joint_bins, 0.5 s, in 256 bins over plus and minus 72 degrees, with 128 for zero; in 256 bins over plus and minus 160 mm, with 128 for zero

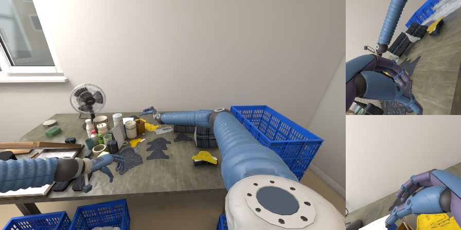R joints 73 61 -93 61 -40 -17 -146, 967 -733 176, 88 40 -24, 43 -90 6, 44, tips 15 12 144, 23 71 142, 6 71 142, -11 72 137. L joints 103 10 -124 101 19 0 79, 595 -269 136, 3 -34 -94, -8 94 -34, 50, tips 15 -9 144, 23 -73 142, 6 -74 142, -10 -74 138. Torso joints 428. Camera 63 -76 707, 59 -67 -45, -75 -66 1

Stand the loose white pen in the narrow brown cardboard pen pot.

129 147 127 149 132 126 124 133 128 124 128 128 131 128 128 131 128 128 131 128 128 128 128 128 128 128 128 110 128 128 128 128 128 128 128 128 128 128 128 128 128
